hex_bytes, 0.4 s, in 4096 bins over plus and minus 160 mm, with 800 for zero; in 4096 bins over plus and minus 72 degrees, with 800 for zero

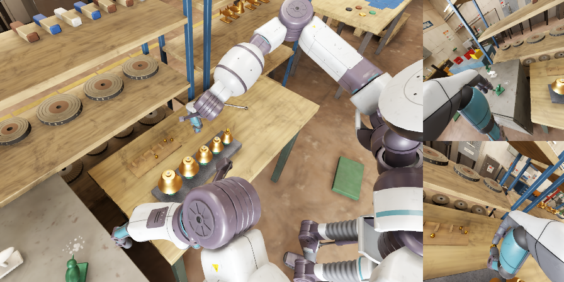R -51 828 762, 0 100 0, -32 -1 95, 0, tips 24 42 133, 27 70 136, 9 56 78. L -90 555 188, 0 100 1, 99 0 -10, 119, tips 21 14 152, 30 -130 154, 6 -130 154. Base. Camera 992, 2 77 64, 100 -3 0

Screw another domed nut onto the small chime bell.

6826FA8547FD7FD56FFFF800800800800800800800800800800800800800800800000800800800800800800800800800800800800
